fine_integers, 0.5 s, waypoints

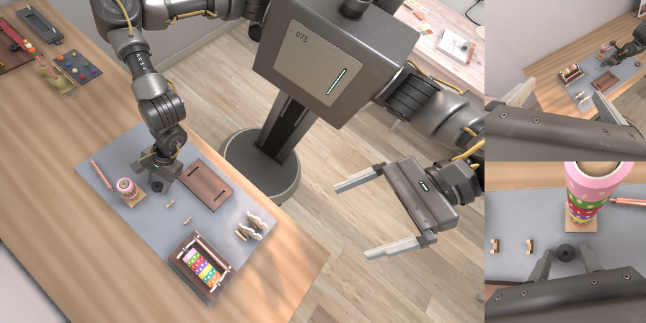R 603 -166 824, 43 6 -90, 15 -99 1, 51. L 494 245 1195, 64 -42 -64, -70 -66 -27, 110. Camera 718 86 1566, -43 -12 -89, -59 79 18
60317,-16615,82351,-30289,-2259,-6886,5142,49446,24457,119511,24649,-12449,12830,11000

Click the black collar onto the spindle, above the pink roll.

60342,-16608,82520,-30282,-2256,-6898,38,49436,24449,119517,24648,-12448,12831,11000
